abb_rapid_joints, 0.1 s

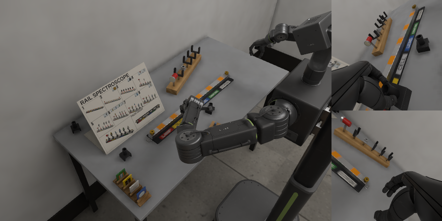R joints 99 95 -99 124 69 -58 35, 439 -391 212, 0 0 -100, 100 0 0, 37, tips 13 15 105, 20 64 105, 6 64 105, -8 34 56, -18 33 50. L joints 77 61 -97 120 54 -45 36, 473 165 101, -1 0 -100, -82 58 1, 9, tips 13 -24 104, 14 -53 106, 5 -38 53, -8 -36 47, -18 -35 43. Torso joints 783. Base. Camera -100 952 1113, 48 -52 -71, -73 -68 -1
T_ROB_R: MoveAbsJ [98.6,95.4,-98.8,124.4,68.9,-58.4,34.8], vmax, fine, tool0;
T_ROB_R: g_MoveTo 36.6;
T_ROB_R: Set_thumb [12.7,14.7,104.8];
T_ROB_R: Set_index [20.1,63.7,105.0];
T_ROB_R: Set_middle [5.6,64.1,105.5];
T_ROB_R: Set_ring [-8.4,33.9,55.6];
T_ROB_R: Set_little [-17.8,32.7,50.1];
T_ROB_L: MoveAbsJ [76.7,61.0,-96.8,119.9,53.7,-45.5,36.4], vmax, fine, tool0;
T_ROB_L: g_MoveTo 8.8;
T_ROB_L: Set_thumb [12.8,-23.7,104.2];
T_ROB_L: Set_index [13.8,-52.5,105.7];
T_ROB_L: Set_middle [5.2,-37.7,52.8];
T_ROB_L: Set_ring [-8.1,-35.5,47.2];
T_ROB_L: Set_little [-18.4,-35.2,42.9];
Set_torso [782.9];
Set_base [0.0,0.0,0.0];

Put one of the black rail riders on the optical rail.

T_ROB_R: MoveAbsJ [98.6,95.5,-98.8,124.4,69.1,-58.4,34.7], vmax, fine, tool0;
T_ROB_R: Set_thumb [12.8,14.7,104.9];
T_ROB_R: Set_ring [-8.5,34.2,55.3];
T_ROB_R: Set_little [-17.5,32.6,50.1];
T_ROB_L: MoveAbsJ [77.8,47.3,-95.9,112.5,52.7,-48.9,41.0], vmax, fine, tool0;
T_ROB_L: g_MoveTo 0.0;
T_ROB_L: Set_thumb [14.6,-38.8,100.1];
T_ROB_L: Set_index [15.3,-37.2,100.4];
T_ROB_L: Set_middle [5.2,-37.8,52.7];
T_ROB_L: Set_ring [-8.2,-36.0,46.7];
T_ROB_L: Set_little [-18.1,-35.2,42.8];
